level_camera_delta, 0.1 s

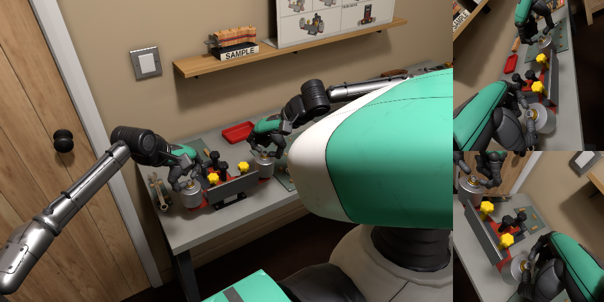R 82 492 604, -1 100 1, -82 -1 58, 10, tips 17 29 106, 18 64 107, 6 43 74, -10 40 66, -21 39 60. L -120 492 504, 0 100 1, -51 0 -86, 10, tips 18 -29 106, 18 -65 108, 6 -43 74, -10 -40 66, -21 -39 59. Base. Camera 627, -3 62 79, 100 5 0

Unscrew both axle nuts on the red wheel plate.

R500501499499535501499t500500500i500500500m500500500r500500500l500500499 L501500501500554499501t500500500m500500500r500500500l500500500 B500500500
